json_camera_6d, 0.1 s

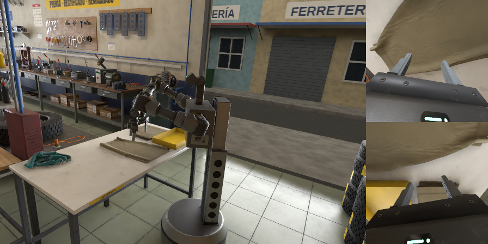R -350 61 1897, -8 92 39, -95 -19 23, 71. L -389 115 1737, -19 91 38, 41 42 -81, 75. Base. Camera 757, 7 -95 -29
{"right": {"position": [-0.350, 0.061, 1.897], "rotation": [-0.285, 0.357, -0.890, -0.955, -0.187, 0.230], "gripper": 0.071}, "left": {"position": [-0.389, 0.115, 1.737], "rotation": [0.892, -0.004, 0.452, 0.411, 0.424, -0.807], "gripper": 0.075}, "base": [0.000, 0.000, 0.000]}

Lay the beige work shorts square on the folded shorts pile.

{"right": {"position": [-0.332, 0.080, 1.872], "rotation": [-0.357, 0.318, -0.878, -0.931, -0.197, 0.307], "gripper": 0.071}, "left": {"position": [-0.395, 0.129, 1.716], "rotation": [0.818, -0.077, 0.571, 0.554, 0.372, -0.744], "gripper": 0.075}, "base": [0.000, 0.000, 0.000]}
